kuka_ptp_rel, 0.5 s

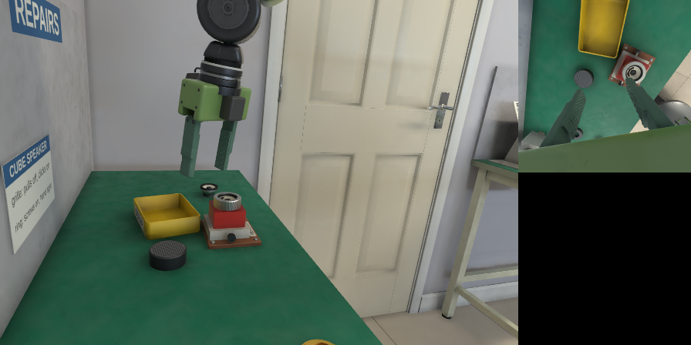R joints -10 41 96 -4 35 36, 915 147 141, 14 -1 -99, -38 -92 -4, 69. Torso joints 621. Camera 712 664 302, 20 -94 -28, -97 -23 8

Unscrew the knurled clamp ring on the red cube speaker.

PTP_REL {A1 3.55, A2 1.97, A3 1.55, A4 2.44, A5 2.37, A6 11.59}
GRIP(65.7)
